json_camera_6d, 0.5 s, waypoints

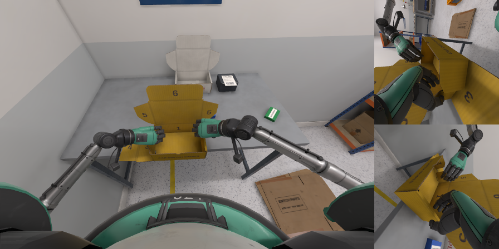R 77 37 579, -1 6 100, -100 2 -1, 31, tips 15 24 124, 21 70 125, 4 70 125, -13 70 122, -27 72 109. L -152 55 594, 6 -8 99, -100 -7 6, 31, tips 15 -24 124, 21 -70 125, 4 -70 125, -13 -70 121, -28 -72 109. Base. Head 0 52. Camera 1417, 0 -60 -80
{"right": {"position": [0.077, 0.037, 0.579], "rotation": [0.018, 0.998, -0.055, -1.000, 0.018, -0.011], "gripper": 0.031, "thumb": [0.015, 0.024, 0.124], "index": [0.021, 0.070, 0.125], "middle": [0.004, 0.070, 0.125], "ring": [-0.013, 0.070, 0.122], "little": [-0.027, 0.072, 0.109]}, "left": {"position": [-0.152, 0.055, 0.594], "rotation": [-0.064, 0.994, 0.088, -0.996, -0.069, 0.059], "gripper": 0.031, "thumb": [0.015, -0.024, 0.124], "index": [0.021, -0.070, 0.125], "middle": [0.004, -0.070, 0.125], "ring": [-0.013, -0.070, 0.121], "little": [-0.028, -0.072, 0.109]}, "base": [0.000, 0.000, 0.000], "head": [-0.001, 0.899]}

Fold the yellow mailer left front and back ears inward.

{"right": {"position": [0.042, 0.034, 0.547], "rotation": [0.000, 0.925, -0.381, -1.000, -0.004, -0.010], "gripper": 0.031, "thumb": [0.015, 0.024, 0.125], "index": [0.021, 0.070, 0.125], "middle": [0.004, 0.070, 0.125], "ring": [-0.012, 0.070, 0.122], "little": [-0.027, 0.072, 0.109]}, "left": {"position": [-0.166, 0.041, 0.545], "rotation": [0.103, 0.977, -0.187, -0.993, 0.111, 0.032], "gripper": 0.031, "thumb": [0.015, -0.024, 0.124], "index": [0.021, -0.070, 0.125], "middle": [0.004, -0.070, 0.125], "ring": [-0.013, -0.070, 0.121], "little": [-0.028, -0.072, 0.109]}, "base": [0.000, 0.000, 0.000], "head": [-0.002, 0.899]}
